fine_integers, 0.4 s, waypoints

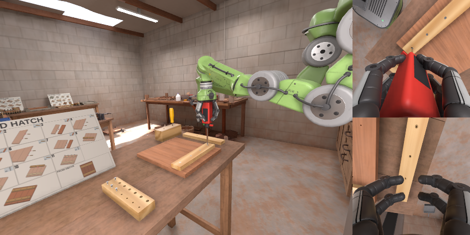R 597 -244 109, 0 0 -100, 0 -100 0, 24, tips 18 -20 130, 18 20 131, -18 20 131, -18 -20 131. L 521 -66 179, -1 -3 -100, 85 52 -2, 18, tips 21 16 144, 18 -18 145, -18 -17 145, -18 18 145. Base. Camera 288 699 364, 46 -86 -21, -89 -46 -6
59745,-24437,10879,-31396,-78,-68,2383,1845,-1991,13043,1842,1993,13067,-1842,2013,13100,-1842,-1998,13060,52061,-6648,17923,15276,27349,-512,1786,2075,1584,14423,1842,-1802,14494,-1842,-1651,14470,-1842,1761,14462,0,0,0

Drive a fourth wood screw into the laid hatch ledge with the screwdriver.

59890,-24458,10799,-31397,-77,-43,2414,1845,-1976,13094,1842,2049,13077,-1842,2023,13093,-1842,-1967,13052,51983,-6473,16164,15431,27455,-452,296,1850,-1395,12831,1842,2608,11610,-1842,2645,11676,-1942,-2440,11776,-5,-5,4
